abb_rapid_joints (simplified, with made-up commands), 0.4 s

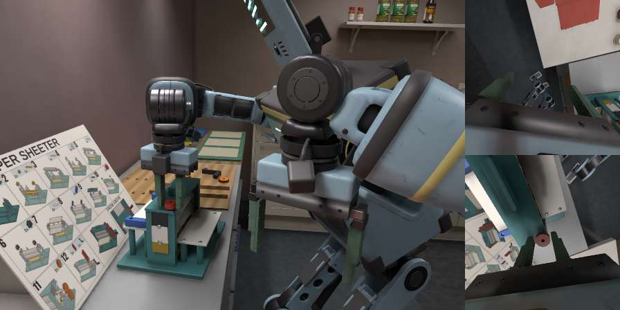R joints 128 0 -87 81 -82 94 -156, 470 78 174, 0 0 -100, -85 52 0, 34. L joints 146 89 -89 127 -72 112 -93, 329 418 240, 0 0 -100, 70 -71 -1, 110. Torso joints 377. Base. Camera 506 747 471, -24 -93 -27, -97 24 3
T_ROB_R: MoveAbsJ [127.6,-0.1,-87.4,81.3,-81.8,93.8,-156.4], v10, fine, tool0;
T_ROB_R: g_MoveTo 34.1;
T_ROB_L: MoveAbsJ [146.2,89.1,-88.8,127.4,-71.6,112.1,-93.3], v10, fine, tool0;
T_ROB_L: g_MoveTo 110.0;
Set_torso [377.2];
Set_base [0.0,0.0,0.0];

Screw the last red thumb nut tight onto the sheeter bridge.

T_ROB_R: MoveAbsJ [127.6,-0.1,-87.4,81.3,-81.7,93.8,-156.1], v10, fine, tool0;
T_ROB_R: g_MoveTo 24.0;
Set_base [0.1,0.1,0.0];
